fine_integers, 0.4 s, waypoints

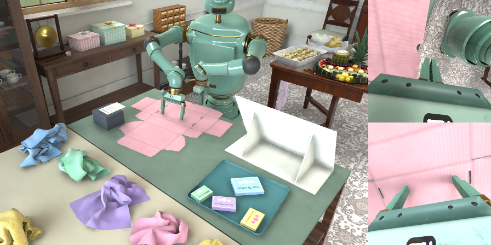R 600 -26 797, 22 -1 -98, -3 -100 0, 110. L 380 36 787, -5 0 -100, -100 5 5, 4. Base. Camera 1829 748 1625, -74 -42 -52, -50 87 1
59964,-2566,79654,31201,-392,3402,10956,37994,3642,78685,21361,-22472,-524,383,0,0,0

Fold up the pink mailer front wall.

59915,-2617,78435,31199,-339,3327,11000,39356,3083,79002,21403,-22519,-367,692,9,14,0
